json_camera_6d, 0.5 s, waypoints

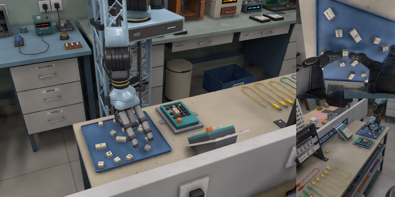R -86 109 1049, 4 87 48, 56 38 -74, 16, tips 0 -21 158, 30 124 157, 0 18 160, -30 125 157. Camera 686, 1 -84 -55
{"arm": {"position": [-0.086, 0.109, 1.049], "rotation": [0.830, -0.299, 0.471, 0.557, 0.381, -0.738], "gripper": 0.016, "thumb": [0.000, -0.021, 0.158], "index": [0.030, 0.124, 0.157], "middle": [0.000, 0.018, 0.160], "ring": [-0.030, 0.125, 0.157]}}

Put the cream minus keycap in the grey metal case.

{"arm": {"position": [-0.085, 0.114, 1.052], "rotation": [0.829, -0.299, 0.472, 0.557, 0.380, -0.738], "gripper": 0.006, "thumb": [0.000, -0.016, 0.158], "index": [0.030, 0.124, 0.157], "middle": [0.000, 0.013, 0.160], "ring": [-0.030, 0.125, 0.157]}}
